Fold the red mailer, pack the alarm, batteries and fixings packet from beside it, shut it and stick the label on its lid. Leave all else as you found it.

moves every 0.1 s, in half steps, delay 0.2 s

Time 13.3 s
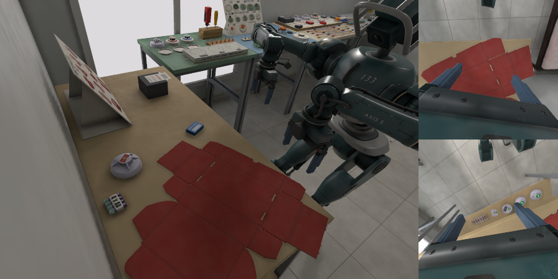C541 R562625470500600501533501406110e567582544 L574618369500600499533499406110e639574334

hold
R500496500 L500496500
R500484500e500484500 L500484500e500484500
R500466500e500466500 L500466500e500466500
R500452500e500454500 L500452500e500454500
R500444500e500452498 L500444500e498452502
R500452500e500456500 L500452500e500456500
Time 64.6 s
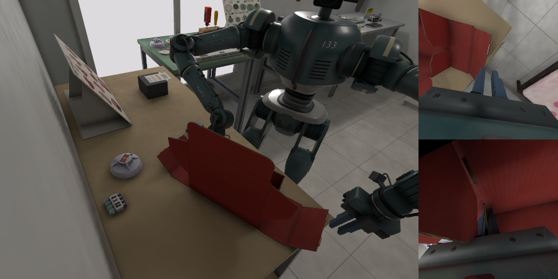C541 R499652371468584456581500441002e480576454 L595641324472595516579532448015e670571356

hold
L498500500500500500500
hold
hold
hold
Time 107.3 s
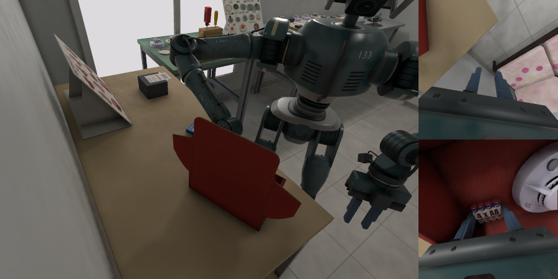C541 R512653363485597479582500443058e483570434 L602628323491597476594500465031e678556347

R500496500
R500478500
R500456500e497476507 Le498500500
R505434505
R508422513
R509416515
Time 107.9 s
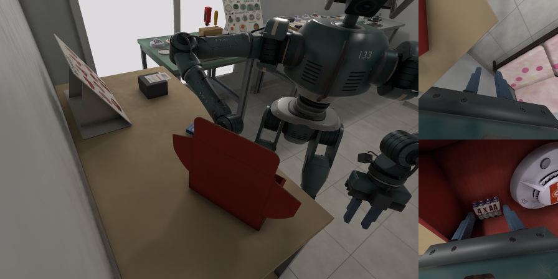C541 R512647363485597478582500443064e483566436 L602628323491597476594500465031e678556347

R509418515
R508432511
R506450509e501478508
R503472506
hold
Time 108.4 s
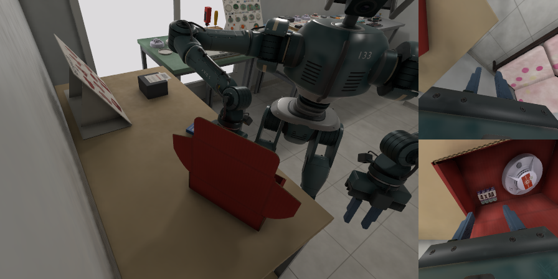C541 R515628367486597478582499443064e482561440 L602628323491597476594500465031e678556347

hold
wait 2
B500499499
B497495490
B493488473
B488480455
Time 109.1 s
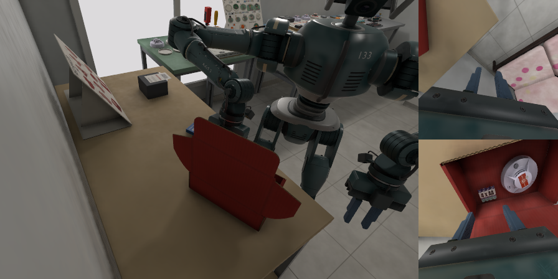C541 R515624368486597479582500443064e481559443 L601628323491597476594500465031e677556347

R496500503500500500500 B485474442
B483472438
B484473441
B488478452
B493486469
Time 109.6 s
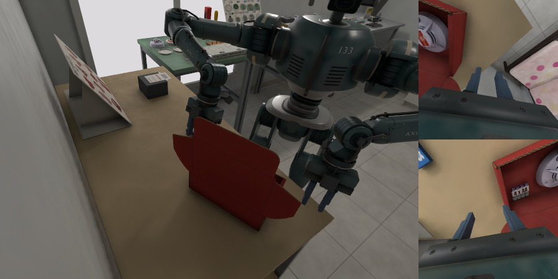C541 R493625398482597482571500429064e473559480 L570628339487597478586500449031e646556348

hold
hold
hold
hold
hold
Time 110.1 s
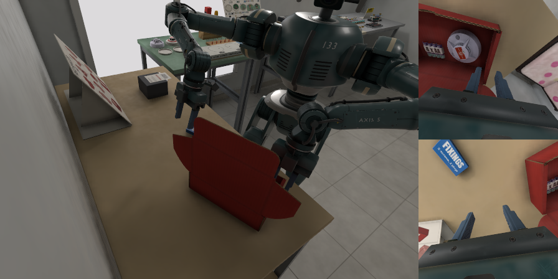C541 R485624411480597483565500424064e472559490 L558628346485597479582500443031e638556349

hold
hold
R506514521504494497509 L521496494502500500500
R512528545509486492500 L549490488504500497500
R520544570512480488500 L576484479507500495500
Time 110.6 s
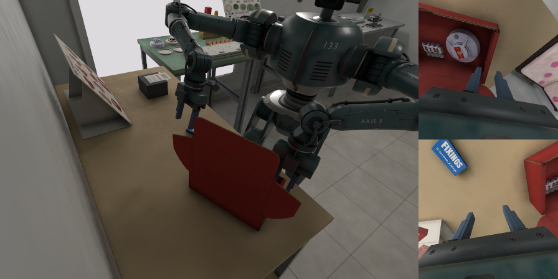C541 R485625411481597483566500424064e472559491 L558628346485597479582500443031e639556349

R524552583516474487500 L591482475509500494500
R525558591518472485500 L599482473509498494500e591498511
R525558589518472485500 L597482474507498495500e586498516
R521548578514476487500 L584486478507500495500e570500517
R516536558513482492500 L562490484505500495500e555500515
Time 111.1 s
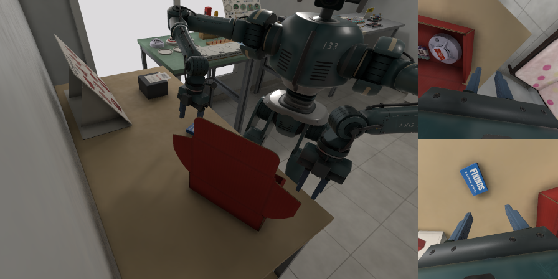C541 R491637431494600493580501440073e473565506 L580624341489598485582500443031e661556351

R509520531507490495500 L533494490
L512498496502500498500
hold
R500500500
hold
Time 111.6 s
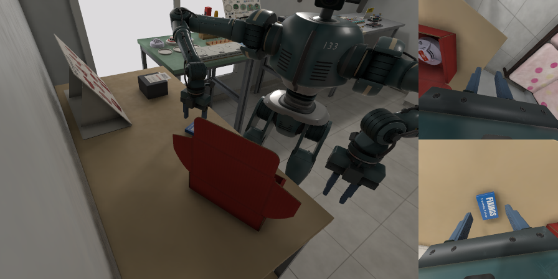C541 R493644441500600500586500449073e474567510 L591622338492599489582500443031e668556353

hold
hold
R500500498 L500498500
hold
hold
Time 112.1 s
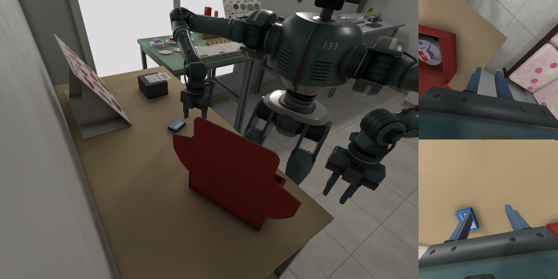C541 R493644441500600500586500449073e474567510 L591622338492599489582500443031e668556353

hold
R478500504500498500500
R452502506500496500500
R422502509500494500500
R409500511500492500500
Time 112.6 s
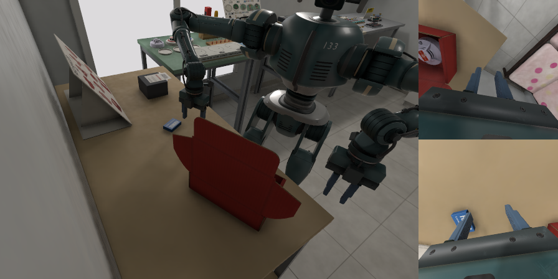C541 R489644441500600500587500450073e474567512 L591622338492599489582500443031e668556353

R416500510500492500500
R437500509
R464500504
hold
hold
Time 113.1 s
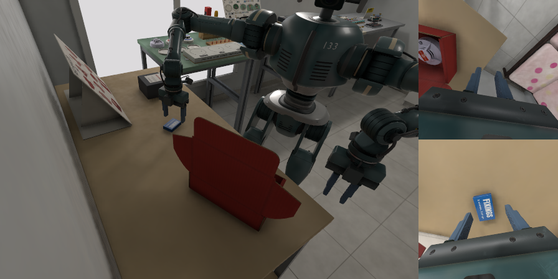C541 R471644443500600500589500454073e475568516 L591622338492599489582500443031e668556353

hold
hold
R496514501500504500500
R494528501500508500500e496498490
R494536501
R498534498
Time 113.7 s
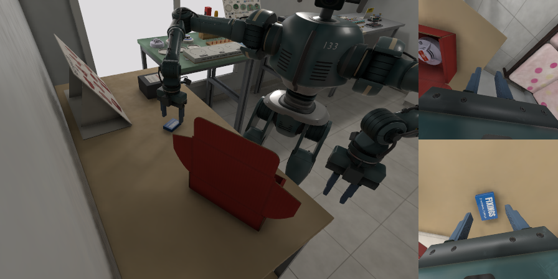C541 R470647444500600500588500452073e475568515 L591622338492599489582500443031e668555353

R500532500
R500526500
R500516500
R500506500
hold
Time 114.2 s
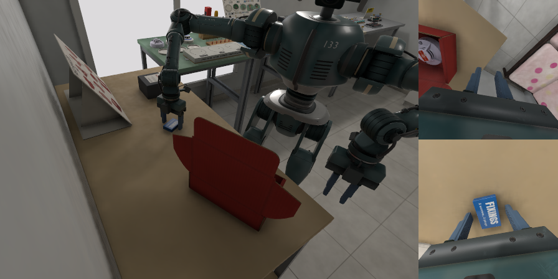C541 R470654443500600500587500451073e474569513 L591622338492599489582500443031e668555353

hold
R500500500500500500469
hold
hold
hold
hold
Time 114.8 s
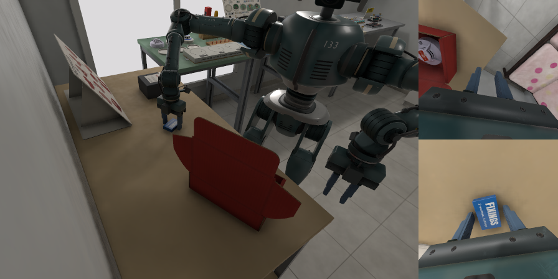C541 R470654443500600500587500451055e474569513 L591622338492599489582500443031e668555353

hold
R500494500
R500482500
R502456498
R503422495500502500500
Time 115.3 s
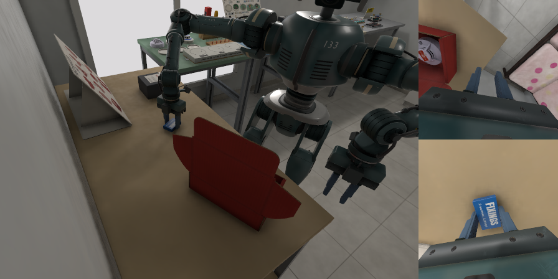C541 R470653443500600500587500451044e475569513 L591622338492599489582500443031e668555353

R515410479500504500500
R533422454e493476469
R550446433502502500500
R559468419502504500500
R565484414
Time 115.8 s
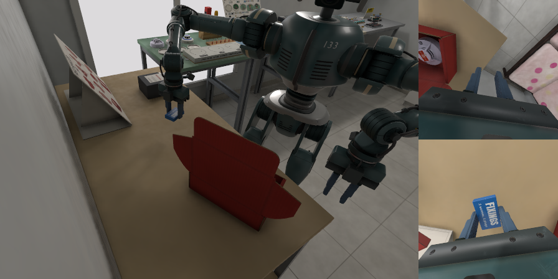C541 R474635437500600499586500450044e475565513 L591622338492599489582500443031e668555353

R565492414500504500500
R564490412e499480397
R564490412e505482398
R564488412498502500500e513482398
R565490414500504498500
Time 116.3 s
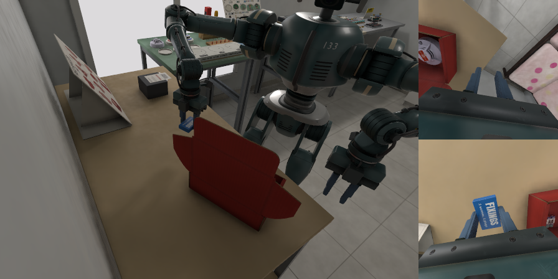C541 R493630412499600500585501447044e472559483 L591622338492599489582500443031e668556353

R564488412
R564490412500502500500
R567490414498504500500
R569494417e546496409
R565496428
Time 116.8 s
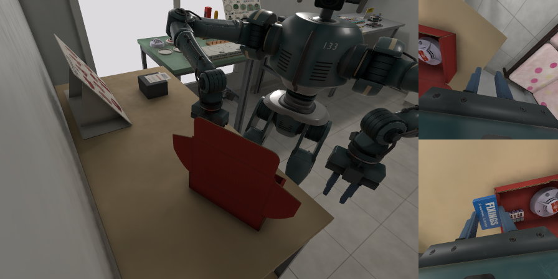C541 R510628390500600501583501445044e480558457 L591622338492599489582500443031e668556354

R556500444500502500500
R539504467
R518502487
R504500497498500500500
hold
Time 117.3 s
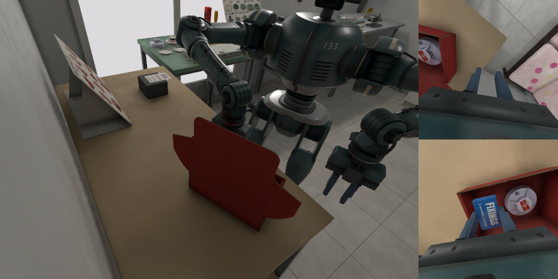C541 R523628377500600501582501443044e488558443 L591622338492599489582500443031e668556353

R498500500
hold
R500506500
R502532500
R502564502
R500586502e504540489
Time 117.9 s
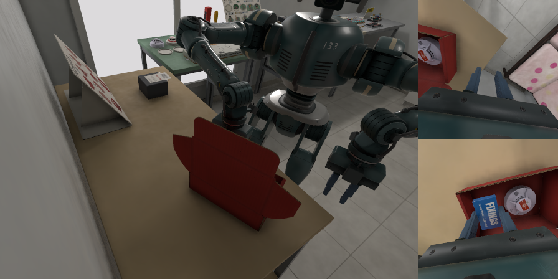C541 R523630377500600500582500443044e488560443 L591622338492599489582500443031e668556353

R500590502e505542491
R502578502e506536489
R502560500
R500540500
R500524500
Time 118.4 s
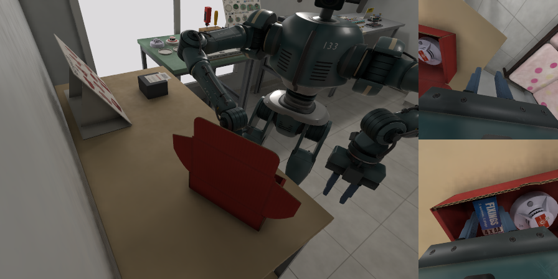C541 R523650378500600500582500443044e490570440 L591622338492599489582500443031e668556353

R500512500
hold
hold
R500500500
hold
hold
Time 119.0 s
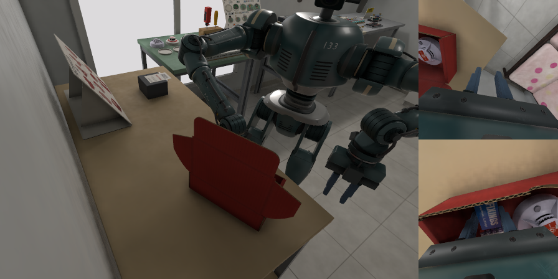C541 R522653378499600500582500443044e490571440 L591622338492599489582500443031e668556353

hold
R500500498500500500508 L493490495495512509529
R500498498 L486480490489524518500
R500480500 L479468485483538529500
R502458500 L475460484480548536500
R500426500 L473456482478554540500
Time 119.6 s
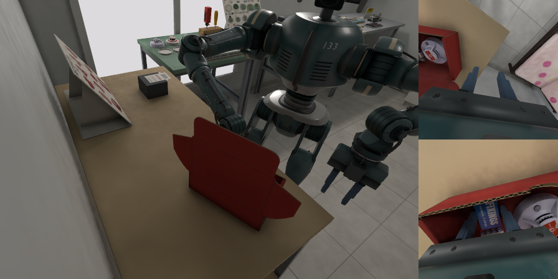C541 R523652377500600500582500443052e490571440 L588618336479596484572505431051e674557355

R500402500 L471458483478556540500
R498388498e494442513 L470460481478554540500
R497388496500496500500e500438510 L468464479478554540500
R494392491500476502500 L468472477480556540500
R493396485499456506500 L465482471482558536500
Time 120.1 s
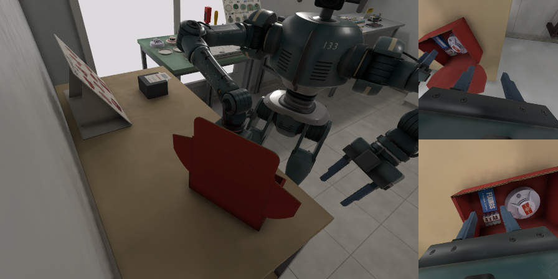C541 R523630377500600500582500443052e488561442 L582608332443581486533507406060e684561360

R492400479500438510500 L455496461490562524500
R490400475498428511500 L448508456498564512500
R489402473498422511500e519456495 L449514462503558506500
R489404473498422511500e521456494 L461516472503546504500
R491406469498422511500e525462490 L479510485501526504500
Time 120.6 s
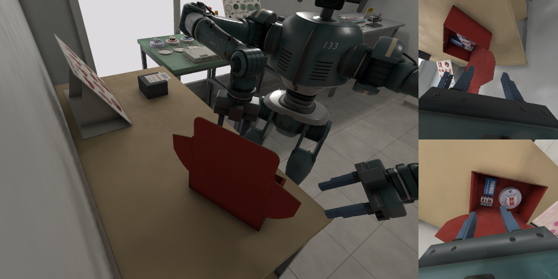C541 R521603373494600497599506488052e491549443 L571607323427566517479503402060e676567355

R490412463498422511500e526470487
R489420449498422512500e535478476
R489430437498422512500e545482464
R488452429499426508500e550492457
R488472431501434506500e550502459
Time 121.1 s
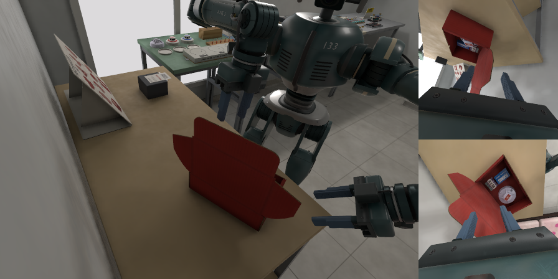C541 R518578361488598487578517560052e500539437 L567608320430564530463503407060e663570351

R489496447504458501500
R490514467508484497500
R491518485507498495500
hold
R500500498 L500500500
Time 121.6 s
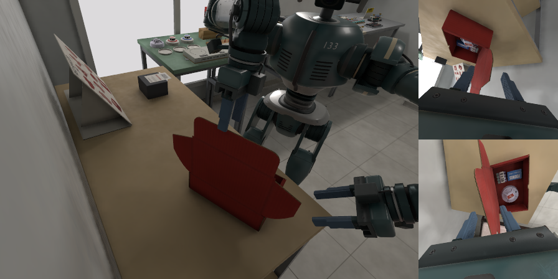C541 R516577349492599489556514582052e511542428 L567608320430565530464503407060e664570351

hold
R500500500
hold
hold
R502520500 L470518515
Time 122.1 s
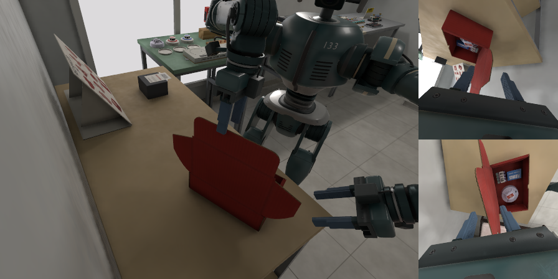C541 R516577349492599489556514582052e511542428 L567608320430565530464503407060e663570351

R504538499502500500500 L440536530502500498500
R500550500 L427544537502500498500
R500546500502500498500 L438538529
R502536500 L457526521
R502524500504500497500 L476514512
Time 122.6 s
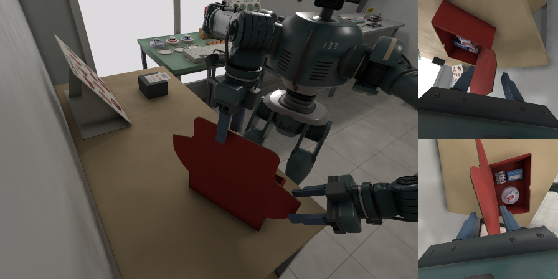C541 R516585349493599490556512582052e508546428 L554616326430565530464504407060e655574349

R500512500 L491504506
R500504500 L496502503
hold
hold
R500500500500500500460 L500498500500500500460
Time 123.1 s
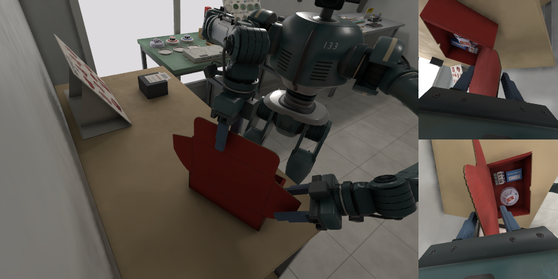C541 R516589349494599491556510582052e509548427 L551618328430565530464504407060e653575349

R500500500500500500460 L500498500500500500460
R500500500500500500460 L500500500500500500460
R500500500500500500460 L500500500500500500460
L500500500500500500462
hold
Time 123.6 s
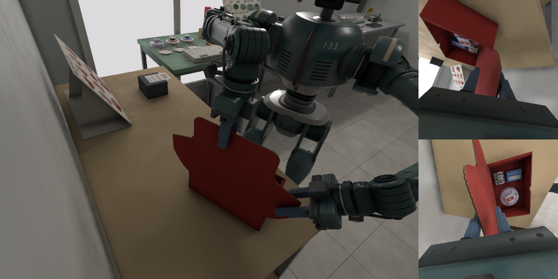C541 R516589349494599491556510582022e508548427 L551618328430565530464504407029e653575349

L500500500
hold
hold
hold
hold
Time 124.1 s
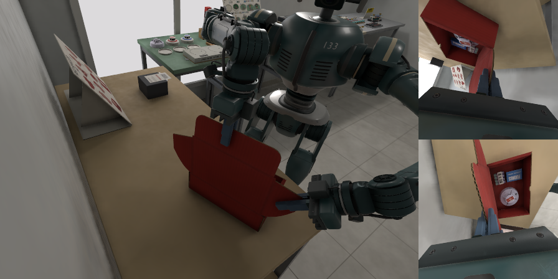C541 R516589349494599492556510582002e509548427 L551618328430565530463503407002e653575349

hold
R502500502496498503500
R503500504484498511500e468486526
R505500507471500519500
R506502513462500527500
R509504515453500532500
